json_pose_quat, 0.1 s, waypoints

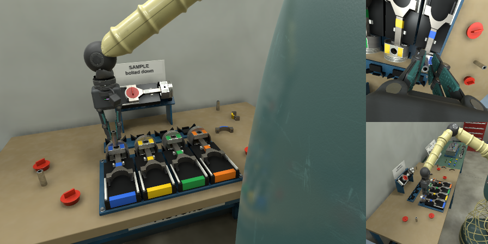R 752 51 143, 1 0 -100, 27 96 0, 17. Base. Camera 61 227 473, 77 -49 -41, -55 -83 -4
{"arm": {"position": [0.752, 0.051, 0.143], "rotation": [0.004, 0.137, 0.991, 0.001], "gripper": 0.017}, "base": [0.000, 0.000, 0.000]}

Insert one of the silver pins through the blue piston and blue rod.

{"arm": {"position": [0.756, 0.049, 0.135], "rotation": [0.005, 0.139, 0.990, 0.003], "gripper": 0.010}, "base": [0.000, 0.000, 0.001]}
